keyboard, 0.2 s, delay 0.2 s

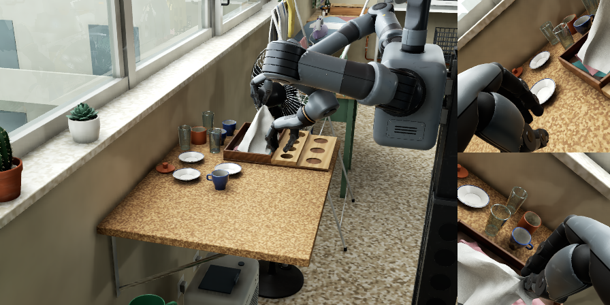R 119 624 1955, -1 100 -9, -97 1 23, 0, tips 14 39 123, 24 49 124, 6 51 126, -13 48 121. L 168 669 1640, -15 98 11, 90 18 -39, 16, tips 17 -30 123, 25 -63 124, 6 -63 124, -14 -62 121. Base. Camera 794, 0 39 92, 100 0 0

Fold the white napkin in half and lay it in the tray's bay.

L> a6 f2 w28 k2 q1 l1 x11 thumb 0 -3 0 index 0 2 0 middle 0 2 0
